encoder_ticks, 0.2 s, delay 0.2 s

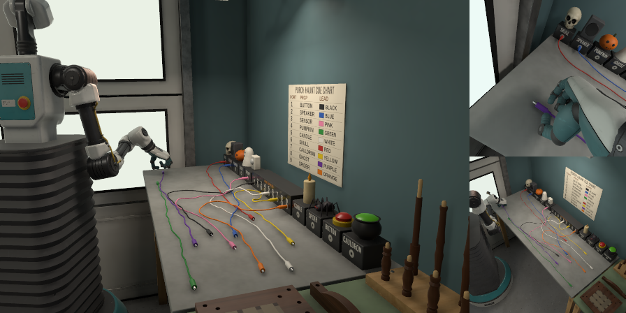R joints -3 11 111 -18 -78 71, 417 -352 23, 22 11 -97, 45 -89 0, 9, tips 17 30 106, 18 65 108, 7 44 74, -10 40 66, -22 39 59. Torso joints 327. Base. Camera -1268 -881 419, 98 9 -19, 9 -100 -2
2010,2176,3314,1841,1156,2860,9,17,30,106,18,65,108,7,44,74,-10,40,66,-22,39,59,327,0,0,2048

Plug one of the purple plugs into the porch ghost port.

2009,2179,3264,1843,1207,2873,10,17,30,106,17,65,108,7,44,74,-10,40,66,-22,39,60,327,0,0,2048
